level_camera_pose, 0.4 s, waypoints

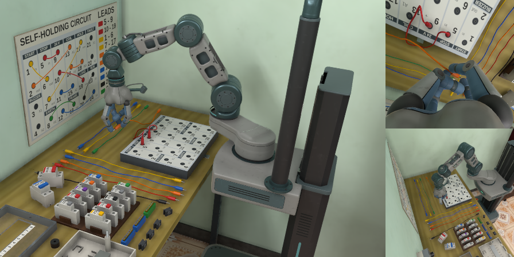R -227 773 1466, 8 100 0, -67 5 -74, 3, tips 0 28 121, 10 0 156, 0 50 160, -10 0 156. Base. Camera 870, 3 47 88, 100 -6 0
R443693616508600500433505426003t500500500i500500500m500500500r500500500 B500500500

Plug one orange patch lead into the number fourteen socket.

R468690628503600498407502463000i485500491m500492499r514500492
